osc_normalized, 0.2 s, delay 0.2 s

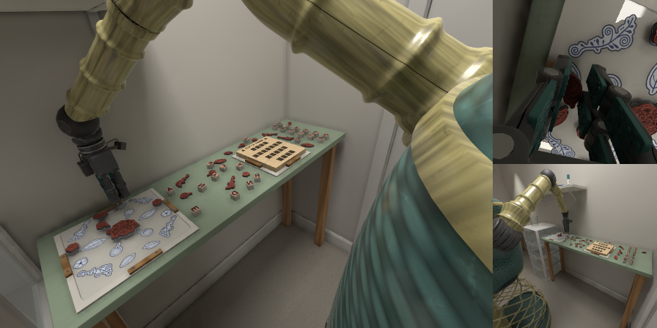R 837 81 66, 0 -4 -100, -100 -6 0, 19. Base. Camera 158 164 453, 64 -58 -51, -70 -71 -8

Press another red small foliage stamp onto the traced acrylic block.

[0.007, 0.003, -0.082, 0.000, 0.000, 0.000, 1.00, 0.000, 0.000, 0.000]
